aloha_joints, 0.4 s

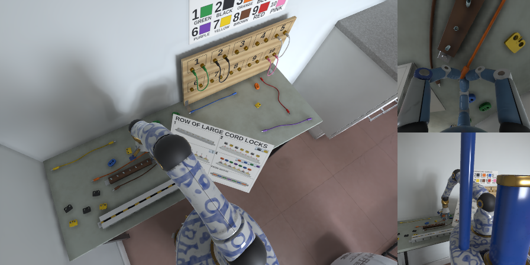R joints -23 60 2 81 -2 39 14, 558 218 25, 0 0 -100, 98 20 0, 8, tips 0 -15 133, 9 7 132, -7 6 132. Torso joints 587. Base. Camera 169 128 1016, 38 -16 -91, -30 -95 4
[-0.395, 1.047, 0.028, 1.409, -0.043, 0.683, 0.243, 0.05, 0.000, -0.015, 0.133, 0.009, 0.007, 0.132, -0.007, 0.006, 0.132, 0.587, 0.000, 0.000, 0.000]

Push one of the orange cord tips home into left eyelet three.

[-0.355, 1.081, 0.073, 1.300, -0.101, 0.765, 0.072, 0.00, 0.000, -0.010, 0.130, 0.008, 0.004, 0.130, -0.007, 0.003, 0.131, 0.587, 0.000, 0.000, 0.000]
